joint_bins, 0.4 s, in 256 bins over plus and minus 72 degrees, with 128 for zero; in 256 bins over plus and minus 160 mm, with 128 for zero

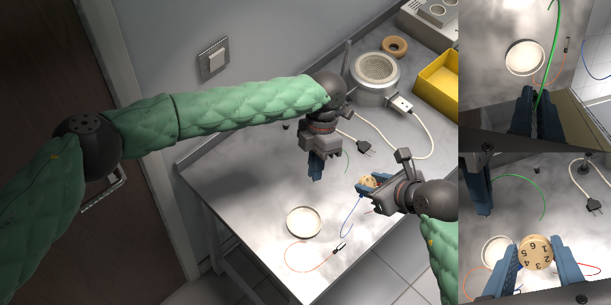R joints 0 39 -1 111 -120 64 153, 712 -397 190, 56 45 -70, 63 -77 1, 39. L joints 73 -8 -99 53 102 -88 0, 744 -281 168, -43 3 -90, -79 -50 36, 7. Torso joints 927. Camera 158 -187 1190, 52 9 -85, 8 -100 -6

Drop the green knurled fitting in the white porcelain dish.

128 128 128 128 128 128 128 68 128 129 122 135 116 132 62 1 128
